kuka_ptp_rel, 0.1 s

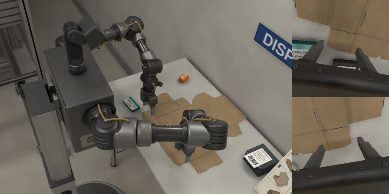R joints 91 27 -125 107 -53 -8 -18, 459 -202 938, -1 7 -100, 8 -99 -7, 82. L joints 85 20 -116 108 -61 -13 -1, 438 138 938, 0 -7 -100, 7 -100 7, 80. Torso joints 884. Base. Camera -132 -946 2260, 32 63 -71, 91 -42 4

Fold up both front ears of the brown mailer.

R: PTP_REL {A1 -0.04, A2 -0.06, A3 -0.01, A4 0.13, A5 0.03, A6 -0.30, A7 0.10}
R: GRIP(78.9)
L: PTP_REL {A1 0.01, A2 0.05, A3 0.00, A4 0.00, A5 0.02, A6 0.02, A7 -0.06}
